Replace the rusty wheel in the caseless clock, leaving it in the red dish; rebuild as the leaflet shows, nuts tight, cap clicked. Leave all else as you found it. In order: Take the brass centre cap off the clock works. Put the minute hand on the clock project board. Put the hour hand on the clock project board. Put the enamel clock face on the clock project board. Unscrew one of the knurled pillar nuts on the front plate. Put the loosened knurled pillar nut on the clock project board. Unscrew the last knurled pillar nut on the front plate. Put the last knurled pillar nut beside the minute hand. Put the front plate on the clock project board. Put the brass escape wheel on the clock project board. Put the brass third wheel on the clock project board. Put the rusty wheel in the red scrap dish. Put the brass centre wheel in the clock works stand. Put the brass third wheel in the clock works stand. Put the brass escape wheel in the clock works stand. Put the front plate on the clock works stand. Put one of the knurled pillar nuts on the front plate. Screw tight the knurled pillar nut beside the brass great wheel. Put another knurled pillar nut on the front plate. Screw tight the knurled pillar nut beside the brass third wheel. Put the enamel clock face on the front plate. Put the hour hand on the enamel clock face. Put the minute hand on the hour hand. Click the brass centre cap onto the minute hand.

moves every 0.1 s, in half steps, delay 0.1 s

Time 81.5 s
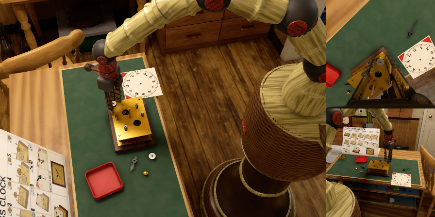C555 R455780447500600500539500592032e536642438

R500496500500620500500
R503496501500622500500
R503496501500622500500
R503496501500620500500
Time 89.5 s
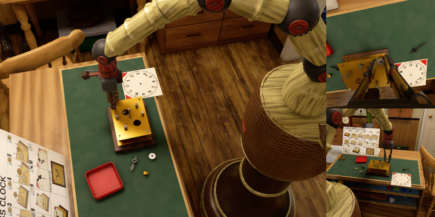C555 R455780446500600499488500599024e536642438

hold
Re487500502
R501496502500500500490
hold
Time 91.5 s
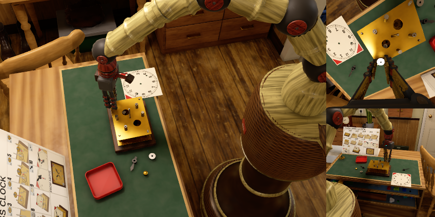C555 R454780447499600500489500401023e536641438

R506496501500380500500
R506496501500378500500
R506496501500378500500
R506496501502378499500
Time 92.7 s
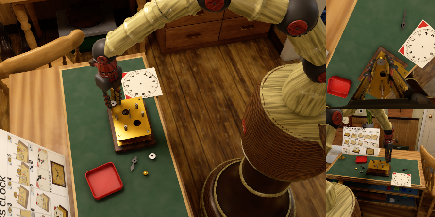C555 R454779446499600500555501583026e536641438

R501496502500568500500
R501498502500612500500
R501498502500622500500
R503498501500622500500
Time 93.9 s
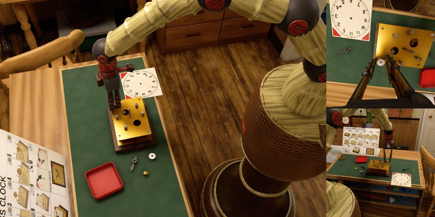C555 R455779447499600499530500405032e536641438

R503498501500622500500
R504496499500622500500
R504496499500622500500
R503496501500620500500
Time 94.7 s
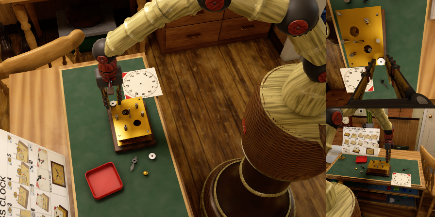C555 R455779447499600500400499490032e536641438

R502496499500620500500
R502496499500622500500
R503498501500622500484
R503498501500622500500
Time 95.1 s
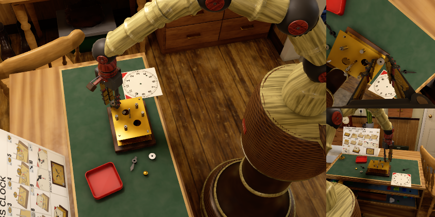C555 R455779447500600500430500571032e536641438

R503496501500604500500
R503496501500522500500
R503496501500432500500
R503496501501388502500
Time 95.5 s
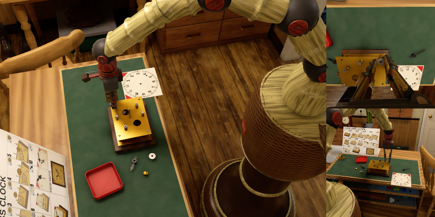C555 R455779446500600500464500593024e536641438

R503496501501378502500
R503496501500378500500
R503496501500378500490
R503496501498378501500
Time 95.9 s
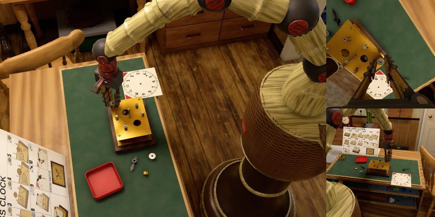C555 R455779447499600500405499532023e536641438

R503496501500378500500
R504496499500380500500
R506496501500380500500
R506496501500378500500
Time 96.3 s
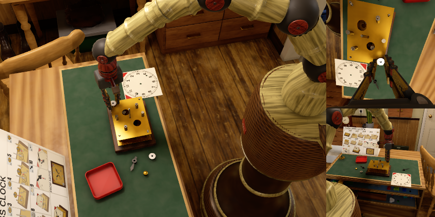C555 R454779447499600500416499446023e537641438

R506498501500378500500
R506498501500378500500
R506498501500378500500
R506498501500380500500
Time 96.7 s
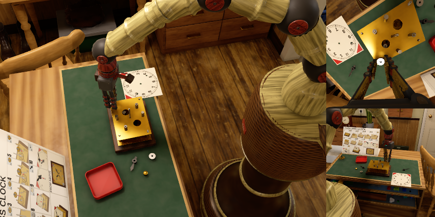C555 R454779447499600500489500401023e537641438

R506498501500380500500
R507498503500378500500
R505498504500378500500
R504498502500378500500
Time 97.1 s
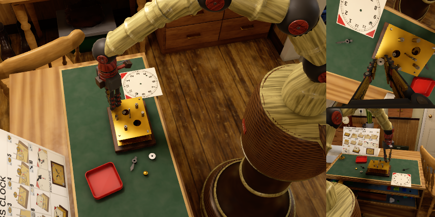C555 R454779446499600499571500429023e537641438

R504498502502378499500
R504496502503380501500
R504496502501380502500
R504494502500378500500
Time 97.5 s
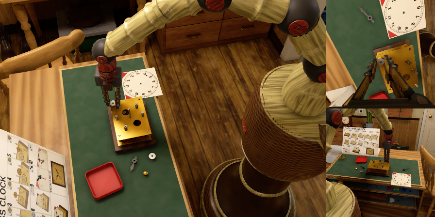C555 R454779446499600500599501510023e536641438

R502494503500378500500
R502492503500378500500
R504492502501388502500
R504494502501428502500
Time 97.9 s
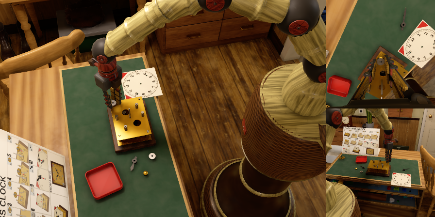C555 R455779446500600499555501584023e537641438

hold
R501496502
hold
R501494502500500500500
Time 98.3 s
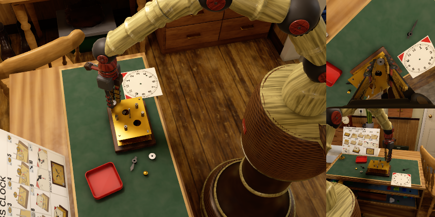C555 R455779446499600500536501593023e537641438

R504482502
R499470510500502500500
R473478546500510500500
R443502584500518500500
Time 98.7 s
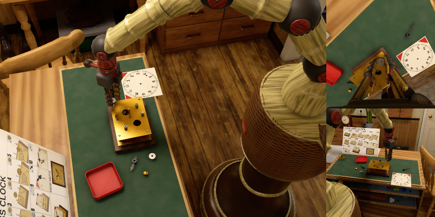C555 R454775448499600500537500593023e538639438

R434534592499520498500
R439556581500520500500
R450566569502520503500
R457566562501518504500
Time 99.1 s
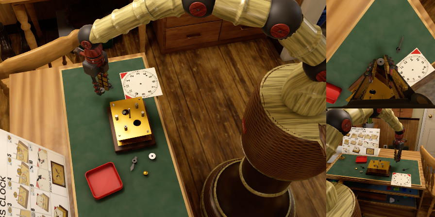C555 R440784466501600499550500587023e529655447

R468560550501514504500
R475552535502512503500
R486536519
R498520504501502502514
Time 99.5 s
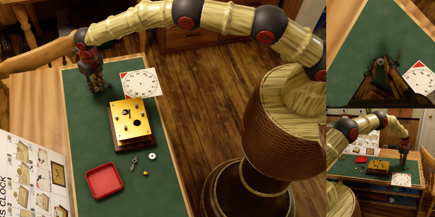C555 R433797476500600499559501581023e523673454

R502506496
hold
hold
hold
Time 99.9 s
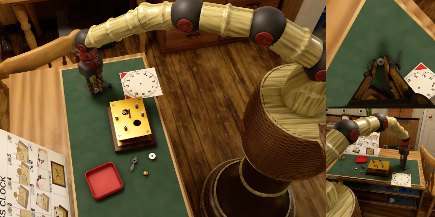C555 R433799476499600499559501581023e523676454

hold
hold
hold
hold
hold
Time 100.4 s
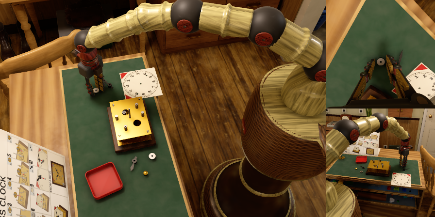C555 R433799476499600499559501581037e523676454

hold
R503496498
R504496495
hold
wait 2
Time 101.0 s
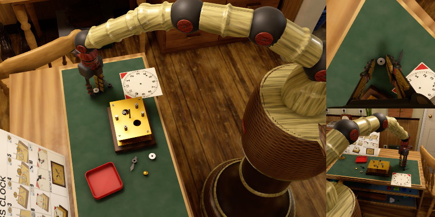C555 R433799476499600499559501581037e523676454

R505472497500502500500
R509448492500504500540
R517424479501514502540
R536418464500524500540
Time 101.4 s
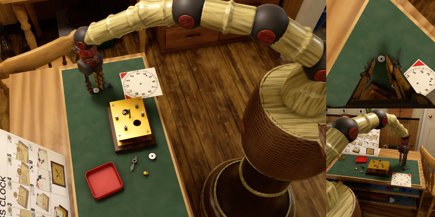C555 R434792475499600499561501579037e524671453

R548420449500530500540
R557432438501534497540
R562444430501534497540
R561446429499534498540
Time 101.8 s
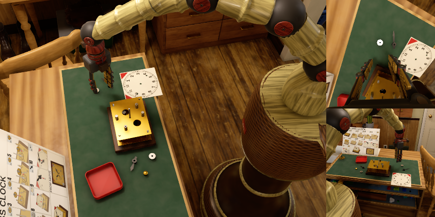C555 R444777464499600500577501564057e531651448

R565446428499534498540
R565446428499534498540
R567454427498534497540
R567464427498532497539
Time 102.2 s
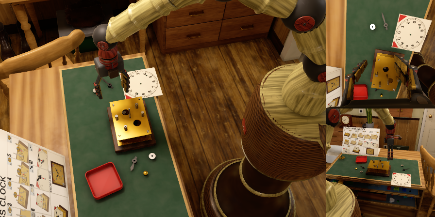C555 R457767449498600500590502543093e541634439

R565482428499530498500
R560502434499528498500
R543526452498520497500
R526544473498512497500
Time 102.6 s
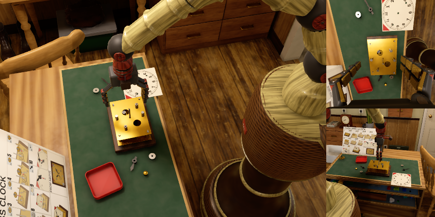C555 R470765434498600500598502522127e550625432

R512552492
R504548499
R501526502
hold
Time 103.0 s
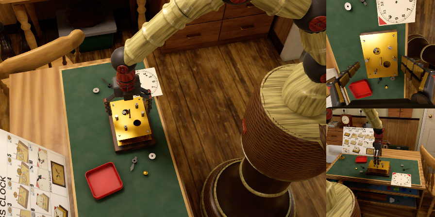C555 R471775432500600499598500519127e547629430

R503492501501500502500
hold
hold
hold
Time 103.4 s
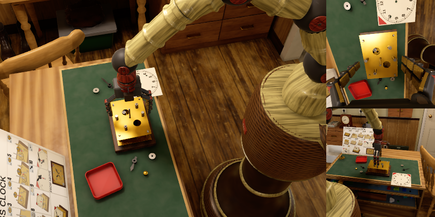C555 R472775432499600500598501519127e546630430

hold
R501498504
R502498506
R501498504
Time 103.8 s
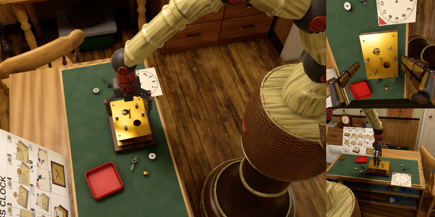C555 R471776432500600500598500519127e546630430

hold
hold
hold
R503516501
R503536501500500500460
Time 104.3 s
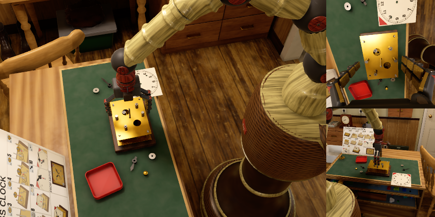C555 R471776433499600500598501519127e546630430

R504538499500500500460
R503522501498500501460
R503506501
R504500502500500500460
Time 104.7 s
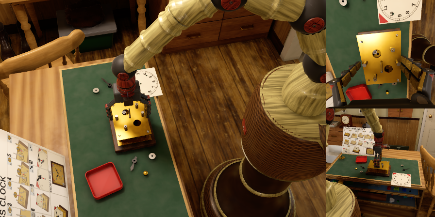C555 R471783432499600499598501519119e543634430

R504496502500500500460
R503498501500500500460
R503498501500500500490
R503498501500500500490
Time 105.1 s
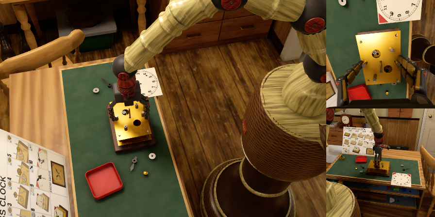C555 R471783432500600499598501519110e543635430

R501498502500500500490
hold
Re483498499
hold
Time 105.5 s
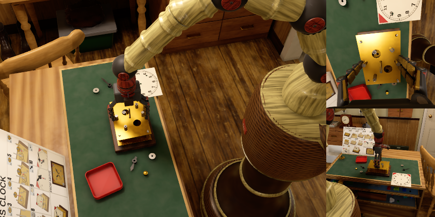C555 R471783432499600499598501519110e543635430

hold
R503486501
R503472501
R501448502
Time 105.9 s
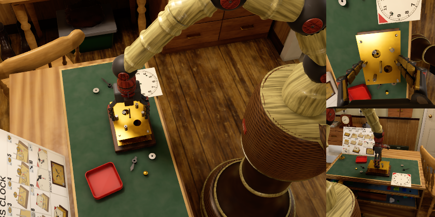C555 R471782432500600500598500519109e543634430

R501432502
R501422502
R503426501
R501444502
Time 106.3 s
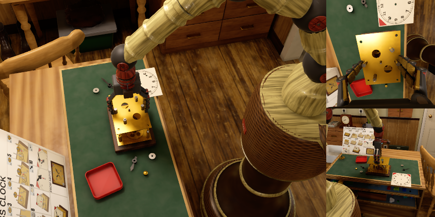C555 R471769432499600500598501519109e548627430

R490464499
R430480484
R369488465
R359500461
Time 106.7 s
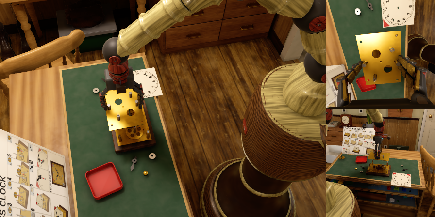C555 R462763430500600499598500519109e547626429

R386512470
R421532478
R441550484
R451570487
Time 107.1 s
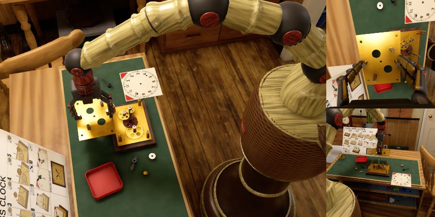C555 R438770423501600500598499519109e532643426

R453582490
R464588493
R475584495
R490566499
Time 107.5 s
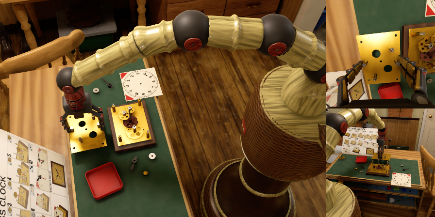C555 R429789421501600500598499519109e523663424

R501548502
R507530503
R504518502499500503517
R501506502
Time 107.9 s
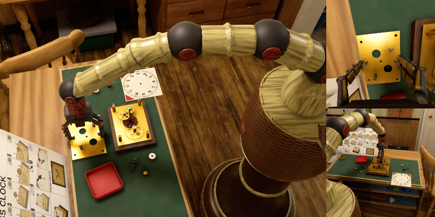C555 R429799421500600499598500519109e520673424

R501500502500500500500
hold
hold
hold
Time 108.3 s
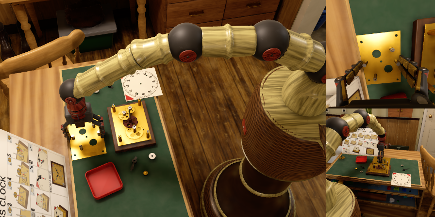C555 R428800421499600499598501519116e520674424

hold
hold
hold
hold
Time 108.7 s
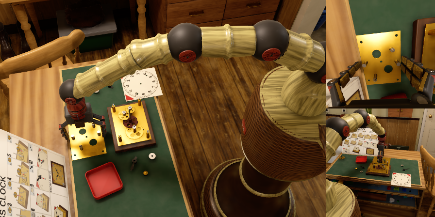C555 R428800421499600500598501519127e520674424

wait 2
R506496501
hold
R506494501
hold
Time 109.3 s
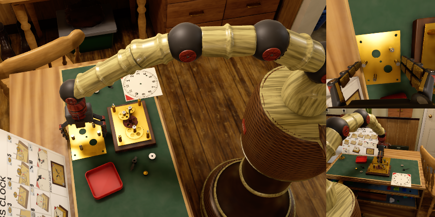C555 R429800420499600500598501519127e520674424

hold
hold
R502472503
R505446504
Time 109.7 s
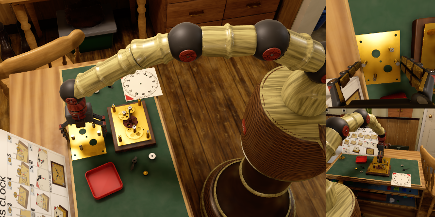C555 R429800420500600500598500519127e520674424

R514426510500502500500
R530422516500506500460
R546418527500510500460
R562420536499512498460
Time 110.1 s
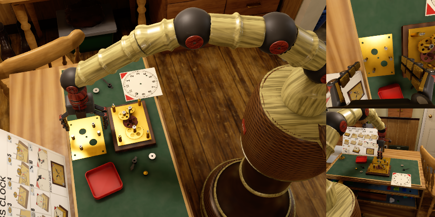C555 R432785423498600500599502516127e523662425

R571424542501512497500
R572426544501514497460
R577436545501514497460
R582448549501514497460
